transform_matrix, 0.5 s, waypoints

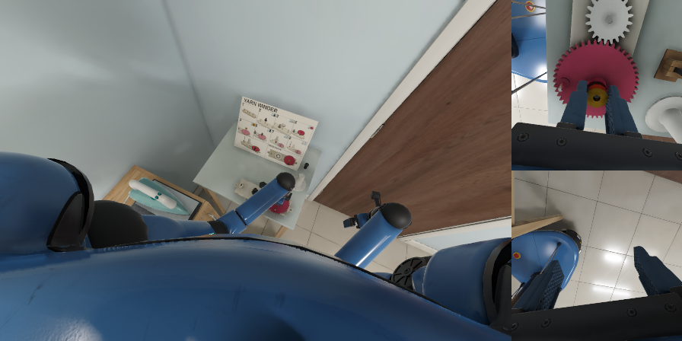R 299 -385 171, 9 -7 -99, 14 -99 8, 94. L 385 -57 69, 1 1 -100, 95 -30 1, 27. Base. Head 9 62. Camera 94 11 905, 46 8 -88, 16 -99 0
right matrix: 0.986 0.141 0.090 0.299 0.147 -0.987 -0.066 -0.385 0.079 0.078 -0.994 0.171; gripper: 0.094
left matrix: 0.300 0.954 0.009 0.385 0.954 -0.300 0.006 -0.057 0.009 0.007 -1.000 0.069; gripper: 0.027
base: 0.000 0.000 0.000
head: 0.162 1.084

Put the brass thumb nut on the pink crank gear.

left matrix: 0.986 0.168 0.010 0.385 0.168 -0.986 -0.005 -0.057 0.009 0.006 -1.000 0.067; gripper: 0.000
head: 0.160 1.084
